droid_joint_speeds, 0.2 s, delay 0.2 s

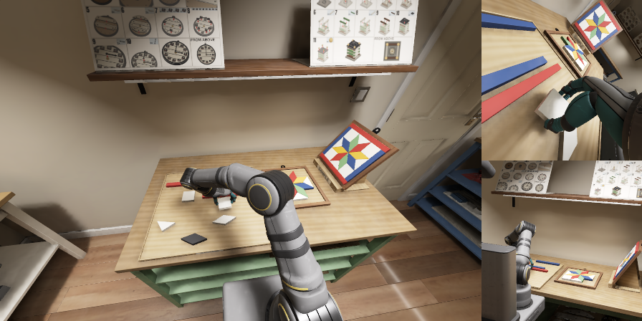R joints -10 42 36 86 -52 89 141, 461 167 48, 0 0 -100, 13 -99 0, 51, tips 13 8 104, 20 72 106, 5 72 105. Torso joints 512. Base. Camera 24 149 645, 76 -10 -64, -12 -99 0

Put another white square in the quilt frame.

[0.32, -0.02, -0.16, -0.07, -0.07, -0.17, -0.34, 0.55, 0.000, 0.000, 0.000, 0.000, 0.000, 0.000, 0.000, 0.000, 0.000, 0.000, 0.000, 0.000, 0.00]
